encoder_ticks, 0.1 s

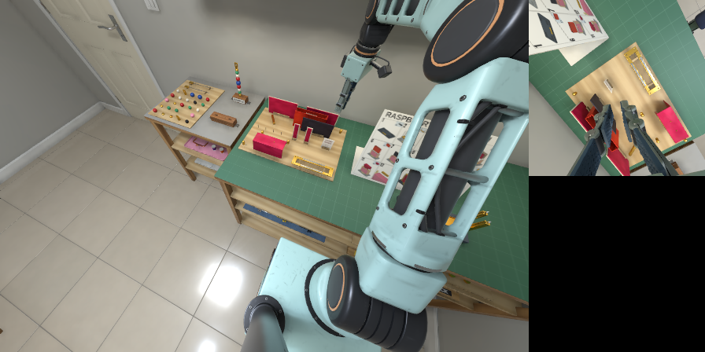R joints -3 39 15 68 -10 72 -53, 622 130 292, 4 1 -100, -95 32 -3, 17. Torso joints 399. Base. Camera -18 162 720, 48 21 -85, 40 -91 0
2009,2490,2223,2822,1933,2867,1441,17,399,0,0,2048

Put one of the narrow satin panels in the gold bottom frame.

1956,2517,2243,2766,1913,2860,1420,17,399,0,0,2048
